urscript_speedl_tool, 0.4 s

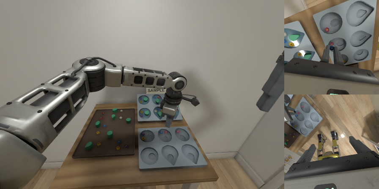R 258 98 120, 0 100 0, 90 0 -44, 110. L 124 359 367, 0 100 0, -46 0 -89, 14. Base. Camera 431, 0 49 87, 100 0 0

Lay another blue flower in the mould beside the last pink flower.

speedl(in_tool([0.000, 0.000, 0.000, 0.00, 0.00, 0.00]), a=5) # right
rq_move(0) # right
speedl(in_tool([0.138, -0.066, 0.046, 0.00, -0.01, 0.09]), a=5) # left
rq_move(225) # left
set_base([0.000, 0.000, 0.000])
